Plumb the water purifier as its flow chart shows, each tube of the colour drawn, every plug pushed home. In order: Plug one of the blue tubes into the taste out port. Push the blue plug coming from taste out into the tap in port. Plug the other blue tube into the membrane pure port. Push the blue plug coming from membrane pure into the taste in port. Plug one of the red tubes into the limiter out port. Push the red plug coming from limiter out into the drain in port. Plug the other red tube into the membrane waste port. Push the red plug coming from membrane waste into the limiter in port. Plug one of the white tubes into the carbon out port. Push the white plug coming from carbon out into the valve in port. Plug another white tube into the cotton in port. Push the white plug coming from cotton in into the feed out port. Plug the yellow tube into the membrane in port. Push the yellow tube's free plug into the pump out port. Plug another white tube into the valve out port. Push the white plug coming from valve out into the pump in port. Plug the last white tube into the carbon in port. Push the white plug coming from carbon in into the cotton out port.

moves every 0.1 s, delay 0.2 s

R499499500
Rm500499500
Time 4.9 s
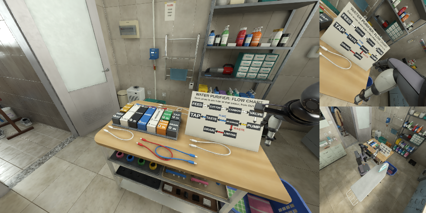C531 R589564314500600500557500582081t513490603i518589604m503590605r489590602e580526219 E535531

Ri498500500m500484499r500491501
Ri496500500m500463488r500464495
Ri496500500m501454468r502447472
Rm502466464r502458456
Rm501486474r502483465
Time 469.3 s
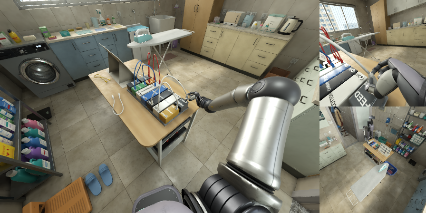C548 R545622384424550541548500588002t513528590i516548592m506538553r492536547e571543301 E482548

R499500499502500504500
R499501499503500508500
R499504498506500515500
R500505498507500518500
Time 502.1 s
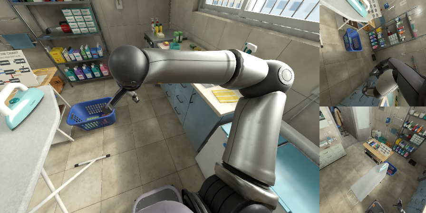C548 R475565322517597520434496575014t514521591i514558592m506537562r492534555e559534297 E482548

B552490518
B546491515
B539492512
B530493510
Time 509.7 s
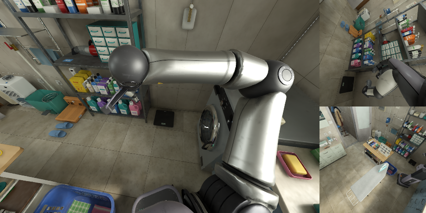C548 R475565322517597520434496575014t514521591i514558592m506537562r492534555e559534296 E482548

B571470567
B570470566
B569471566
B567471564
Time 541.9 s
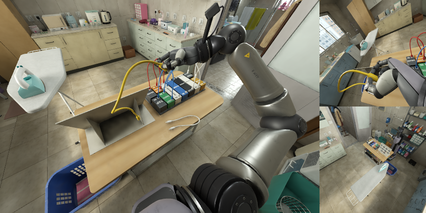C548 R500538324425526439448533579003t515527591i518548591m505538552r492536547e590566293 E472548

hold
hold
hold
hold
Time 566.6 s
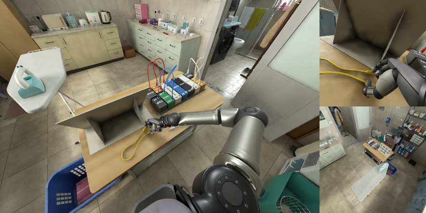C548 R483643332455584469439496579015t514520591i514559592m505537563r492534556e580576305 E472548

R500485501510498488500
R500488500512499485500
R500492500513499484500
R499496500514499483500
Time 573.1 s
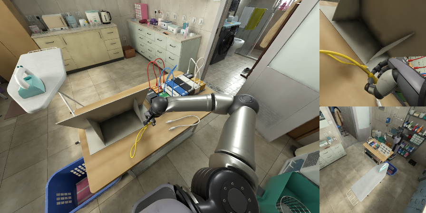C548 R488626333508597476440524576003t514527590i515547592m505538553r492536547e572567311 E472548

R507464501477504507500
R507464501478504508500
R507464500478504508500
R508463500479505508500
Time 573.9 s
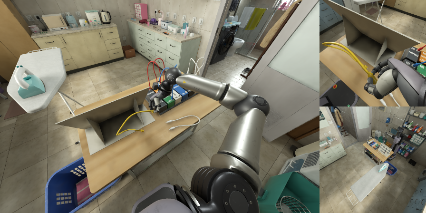C548 R493600333487572431441550563003t515527590i515547592m505538552r492536547e576565308 E472548

R516441497488519507500
R516440497488519508500
R516441497489520508500
R516441497489519509500
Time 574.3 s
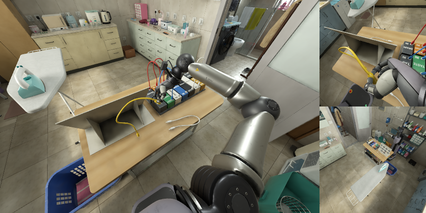C548 R497581332467557425449556565003t515527590i515547592m505538552r492536547e580564304 E472548

R515441496490519509500
R515440496490519510500
R514442496492519510500
R514446496493518510500
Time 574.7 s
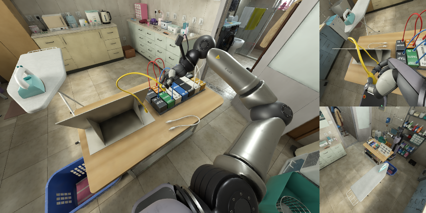C548 R502561332445543429458560568003t515527590i515547592m505538552r492536547e584563300 E472548

R511457496494514509500
R507469497496510507500t502517492
R503482499
hold
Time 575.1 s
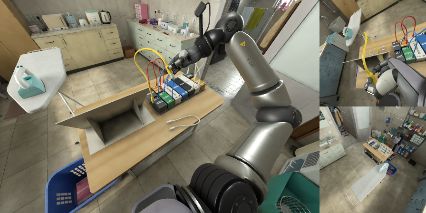C548 R506542331427530439466562571003t515527590i515547592m505538552r492536547e587562297 E472548

hold
R499500499500500500500
hold
hold
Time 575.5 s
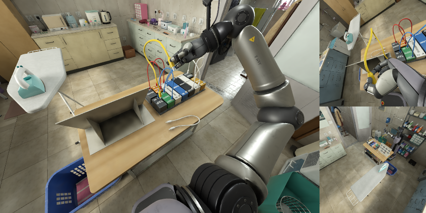C548 R507537331423526442468562571003t516527590i515547592m505538552r492536547e587562296 E472548

hold
hold
hold
hold
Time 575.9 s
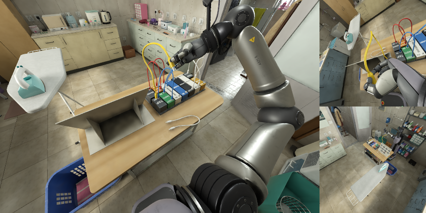C548 R507538331423526442468562571003t516527590i515547592m505538552r492536547e587562296 E472548

hold
hold
hold
hold
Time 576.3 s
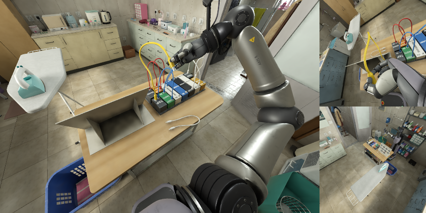C548 R507538331423526442467562571003t516527590i515547592m505538552r492536547e587562296 E472548

hold
hold
hold
Rt500517492i504483487
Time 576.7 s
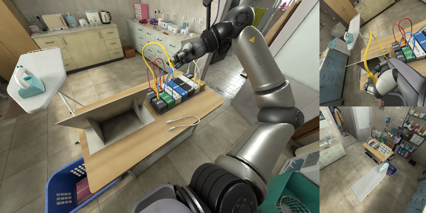C548 R507538331423526442467562571003t516527590i515547592m505538552r492536547e587562296 E472548

hold
hold
hold
hold
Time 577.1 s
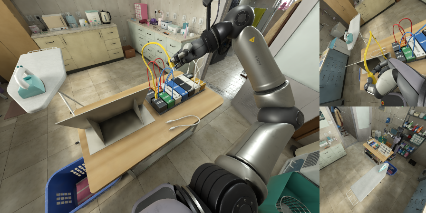C548 R507538331423526442467562571003t515527590i515547592m505538552r492536547e587562296 E472548

hold
hold
hold
hold
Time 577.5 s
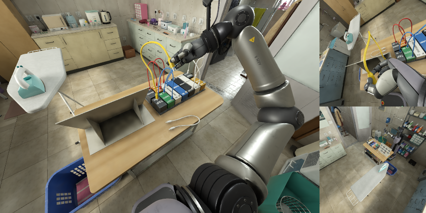C548 R507538331423526442467562571003t515527590i515547592m505538552r492536547e587562296 E472548

hold
hold
R500499500500501500500
R506499504500503500500
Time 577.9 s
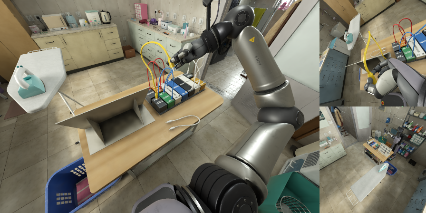C548 R507538331423526442467562571003t515527590i515547592m505538552r492536547e587562296 E472548

R514498510500506500500
R528498519500510500500
R539497527500515500500
R549497534500518501500
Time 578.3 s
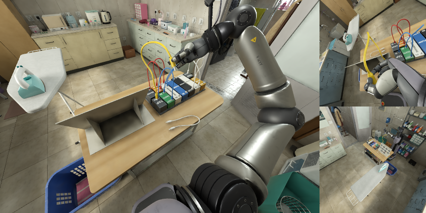C548 R509538332421526444470562572003t515527590i515547592m505538552r492536547e588562296 E472548

R553497537500520501500
R555497538500521501500
R555497539500521500500
R552497539500521500500
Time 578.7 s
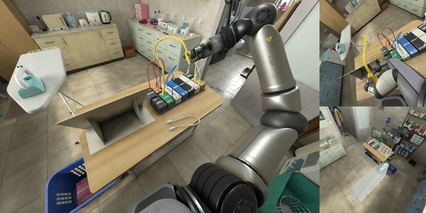C548 R524537343412525460483562576003t515527590i515547592m505538552r492536547e590564293 E472548

R545499541500521500500
R530504545500521500500
R514509550500522500500
R497514555500522500500
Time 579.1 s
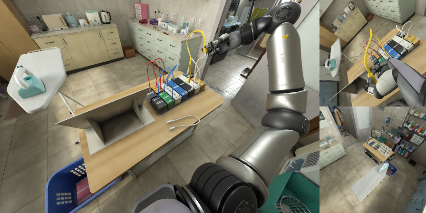C548 R542536358405524483502563578003t515527590i515547592m505538552r492536547e590564293 E472548

R486517558501522500500
R479520560501521501500
R476521560501521501500e483494518
R476522559501521501500e480495520
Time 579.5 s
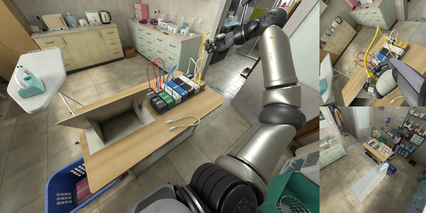C548 R545540377403524507521563575003t514527590i515547592m505538552r492536547e587562296 E472548

R477525555502520500500e479497522
R481533546504516499500
R485542534506512498500
R491553519508506497500
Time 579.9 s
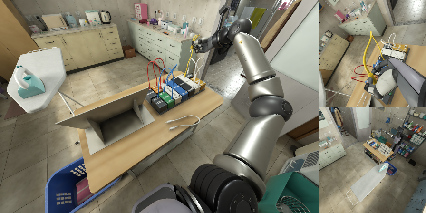C548 R538548397407523530538563568003t514527590i515547592m505538552r492536547e581560302 E472548

R495562508509502496500
R498567501510499496500t502516492i504482486
R498568498511497495500
R499568498512497495500
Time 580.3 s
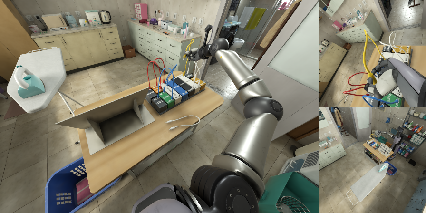C548 R535564407412523541546556569003t514527590i515547592m505538552r492536547e581564303 E472548

R499567497512497494500
R500563495513497494500
R500556493514496493500
R500541493513497494500
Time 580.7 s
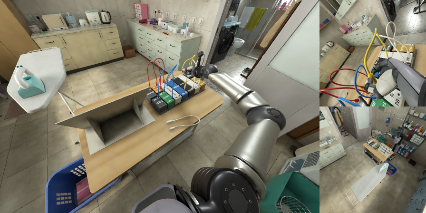C548 R534588407412523541547544577003t514527590i516547592m505538552r492536547e585571299 E472548

R499525495509498496500
R499514496506498497500
R498510496505498498500
R499509496505498498500
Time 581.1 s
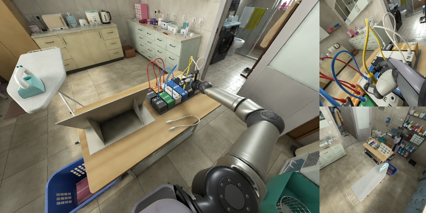C548 R535604405412523541546529584003t514527590i516547592m505538552r492536547e586574298 E472548

R499509496505499498500
R497509497505498498500
R497509497505498498500
R498510497505498498500e500512497
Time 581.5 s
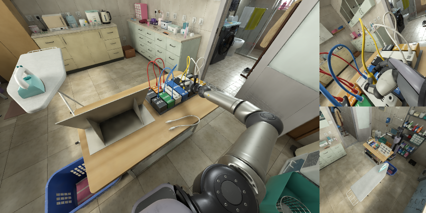C548 R535608404412523541546523586003t514527590i516547592m505538552r492536547e587575298 E472548

R499510497505498498500
R500512496506498497500
R500513496506498497500e499527494
R501511497506499497500e498522493
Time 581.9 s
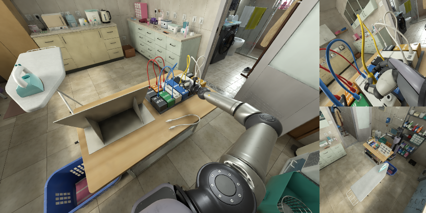C548 R534609404412523541545517588003t514527590i516547592m505538552r492536547e587577297 E472548

hold
R504512498
hold
hold
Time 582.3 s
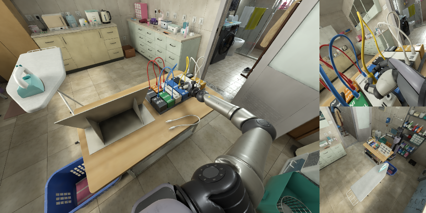C548 R533614403411524540543511590003t514527590i516547592m505538552r492536547e587585296 E472548

hold
hold
hold
hold
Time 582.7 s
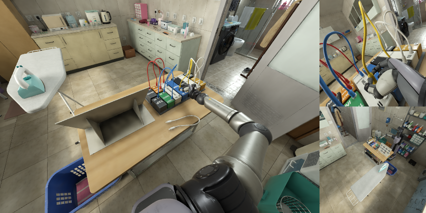C548 R534616403412523541544509589003t514527590i516547592m505538552r492536547e587588295 E472548

R499500500
R497503501501501500500
R496505501
R496505501
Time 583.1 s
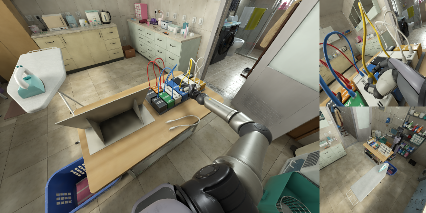C548 R534616403412523541544509589003t514527590i516547592m505538552r492536547e587588295 E472548

R497503500500501499500
R498502500
R498502500501501499500
R497504502502502499500
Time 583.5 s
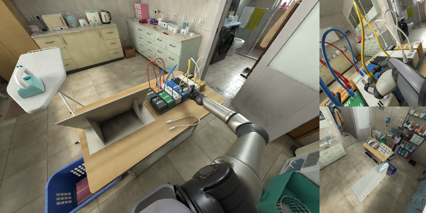C548 R534618403412523542545509589003t514527590i516547592m505538552r492536547e586590296 E472548

R497506502502503499500e496504504
R496505503502503500500e496497506
Re498489507
R498500501502501500500
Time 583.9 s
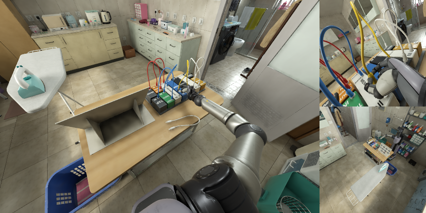C548 R533620404413524544547507588003t514527590i516547592m505538552r492536547e585591296 E472548

Re499486506
R500500500501501499500e499485505
Re499483505
R500498499501501499500e499487505
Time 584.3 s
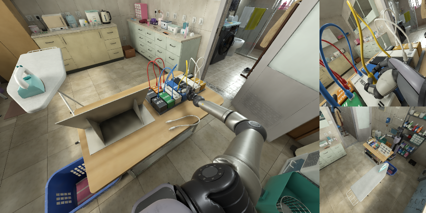C548 R532621405414523546548506587003t514527590i516547592m505538552r492536547e584588298 E472548

R501497499501500499500e499488504
R501497498502499499500e499488504
R501497497502498499500e499489504
R501497496502497499500e500490502
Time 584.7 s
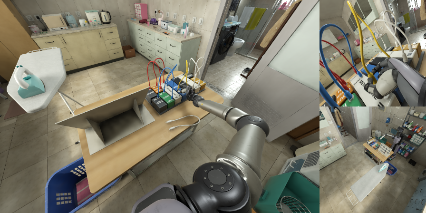C548 R533620405415523547549504587003t514527590i516547592m505538552r492536547e584583300 E472548

R502497495501497499500e501491501
R502498494501496499500e501492501
R502498493501496500500e502492499
R502499493501496500500e502494498
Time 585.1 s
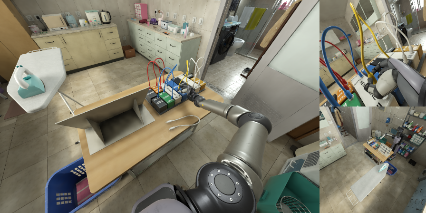C548 R533620404414523545547502588003t514527590i516547592m505538552r492536547e584579301 E472548

R501499494501497500500e502496498
R501499495e501497500
hold
R500499498500499500500
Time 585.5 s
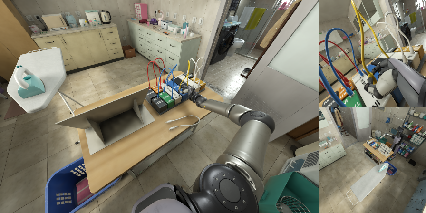C548 R534620402412522542543501590003t514527590i516547592m505538552r492536547e584577301 E472548

hold
hold
hold
hold
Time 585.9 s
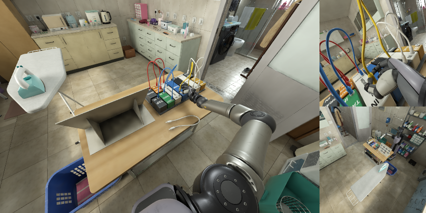C548 R535620402411522541542501591003t514527590i516547592m505538552r492536547e584577300 E472548

hold
hold
R499498499
Rt503518490i504483488
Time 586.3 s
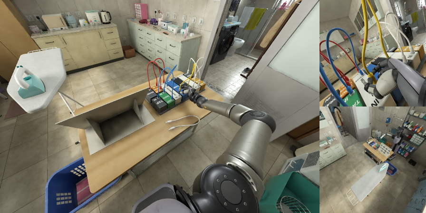C548 R535620402411522540542501591003t514527590i516547592m505538552r492536547e584577300 E472548

hold
hold
hold
hold
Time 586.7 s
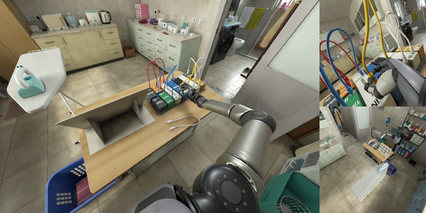C548 R535620402411522540542501591003t514527590i515547592m505538552r492536547e584577300 E472548

hold
hold
hold
hold
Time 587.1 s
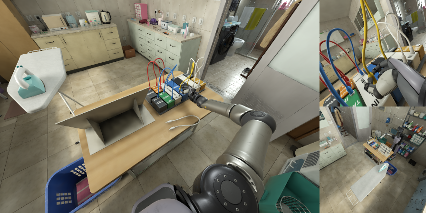C548 R535620402411522540542501591003t514527590i515547592m505538552r492536547e584577300 E472548

hold
hold
hold
hold
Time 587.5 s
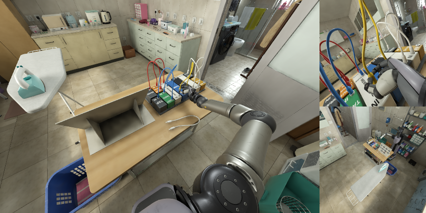C548 R535620402411522540542501591003t514527590i515547592m505538552r492536547e584577300 E472548

hold
R499503498501500500500
R500508498502500500500
R500513497
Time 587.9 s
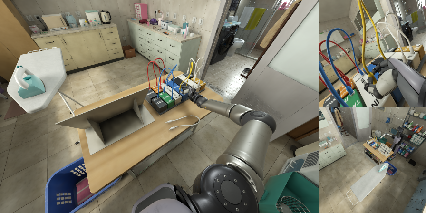C548 R535620402411522540542501591003t514527590i515547592m505538552r492536547e584577300 E472548

R501515498502500500500
R501513498502500500500
R500510499
R500507499
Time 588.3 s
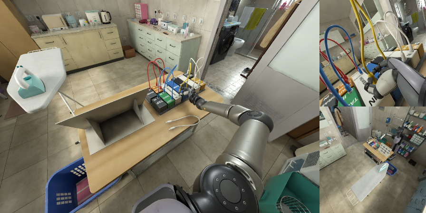C548 R535623401411521541542499591003t514527590i515547592m505538552r492536547e583578301 E472548

R499505499
hold
hold
hold
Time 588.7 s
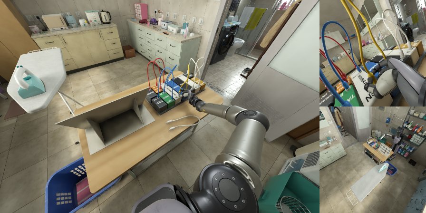C548 R535626401411521541542498591003t515527590i515547592m505538552r492536547e582579303 E472548

hold
hold
hold
hold
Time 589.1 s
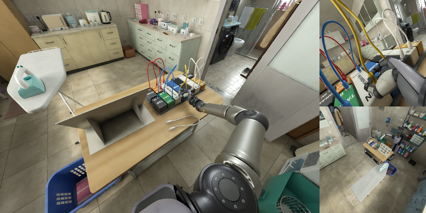C548 R535627401411521541542498591003t515527590i515547592m505538552r492536547e582579303 E472548

R499500499498500495500t502516491i504483489
R500500499496500491500t501514493i503485491
R500500499494500486500t501513494i503487492
R500499499493500485500t501512495i503487493
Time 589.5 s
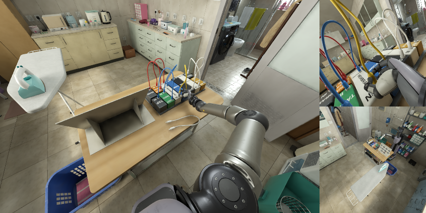C548 R535627401411522541542498591003t515527590i515547592m505538552r492536547e582579303 E472548

R500499499493501485500t501511495i503488493
R499500498493500486500i502488493
Rt500510495i502489493
Rt500510496
